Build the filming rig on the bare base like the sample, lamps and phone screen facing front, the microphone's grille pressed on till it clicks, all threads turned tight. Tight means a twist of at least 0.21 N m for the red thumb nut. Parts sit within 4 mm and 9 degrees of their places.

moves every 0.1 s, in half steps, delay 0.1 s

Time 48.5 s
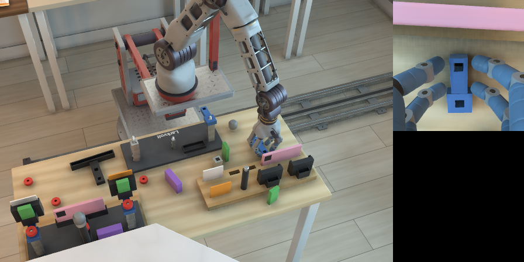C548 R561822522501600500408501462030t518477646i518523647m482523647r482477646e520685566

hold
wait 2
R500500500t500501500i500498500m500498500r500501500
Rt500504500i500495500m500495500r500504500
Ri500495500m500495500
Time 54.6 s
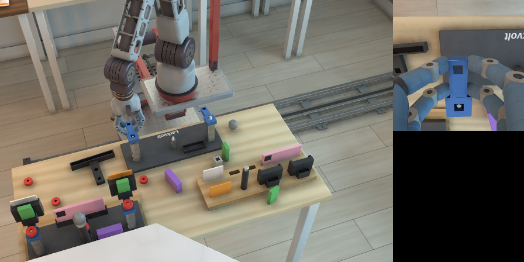C548 R443793524501600500594499533016t518483646i518516646m482516646r482483646e474671591

R498512499500496500500
R497512500500494500500
R498510499
hold
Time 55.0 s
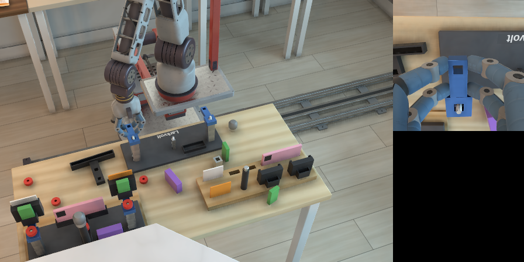C548 R443796524501600501593499536016t518483646i518516646m482516646r482483646e473671588

hold
hold
R500500500t500508497i500489496m500489496r500512496
R500502500t500501500i500498500m500498500r500502500
Rt500499500i500501500m500501500r500499500
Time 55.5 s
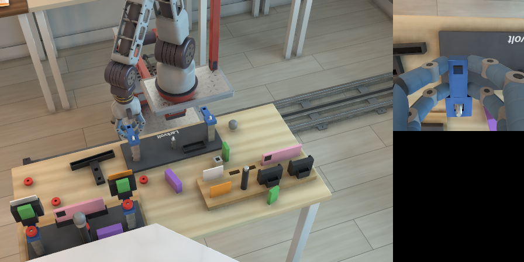C548 R443796524501600501593499536018t518483646i518517647m482516647r482483646e472671588

hold
Rt500500499i500500499m500500499r500499499
Rt500499500i500501500m500501500
Rt500496500i500504500m500504500r500496500
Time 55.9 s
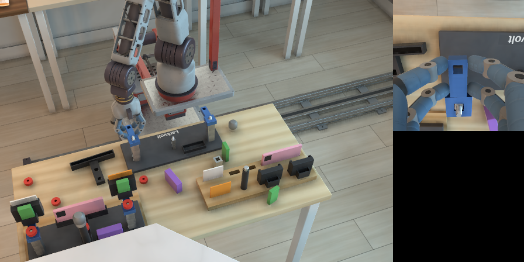C548 R443797524501600500593499536021t518481646i518518646m482518646r482481646e472671588

Rt500496500
Rt500498500i500504500m500504500r500498500
Rt500499500m500503500r500499500
R498484499i500502500r500499500
